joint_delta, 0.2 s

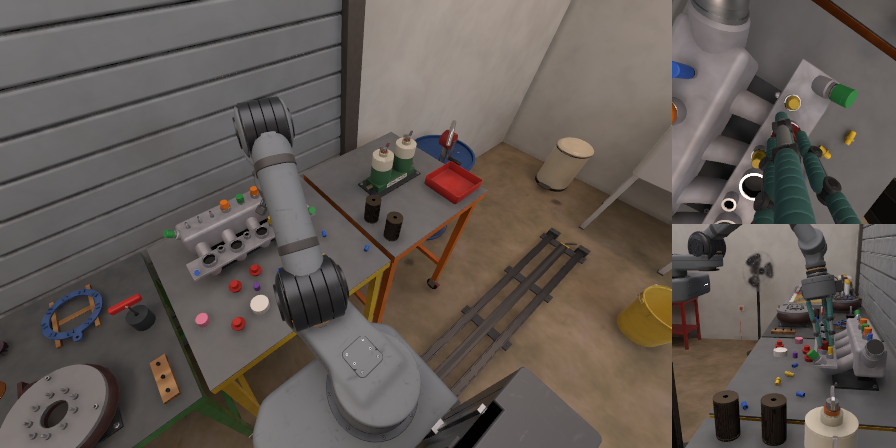R joints -3 20 46 97 -23 29 4, 647 -160 979, 18 -17 -97, -27 -96 12, 28. Torso joints 879. Base. Camera -4 123 1710, 52 -40 -76, -61 -79 0

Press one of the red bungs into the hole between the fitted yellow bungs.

R502498517490500495503473 T499 B500500500
